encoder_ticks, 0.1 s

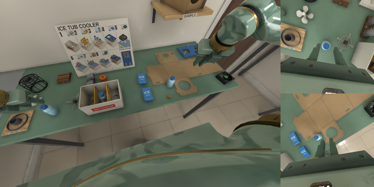R joints 121 85 -105 133 -135 105 38, 409 -380 214, 31 -12 -94, -39 -92 -1, 15. L joints 90 82 -92 118 -131 79 20, 462 398 124, 33 0 -94, 3 -100 1, 44. Torso joints 297. Base. Camera 147 -19 517, 50 -15 -85, -28 -96 0
3424,3011,851,3558,514,3240,2480,15,3077,2976,1005,3394,558,2949,2277,44,297,0,0,2048

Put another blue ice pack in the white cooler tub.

3424,3012,851,3558,514,3240,2480,15,3050,2965,996,3379,547,2912,2299,44,297,0,0,2048
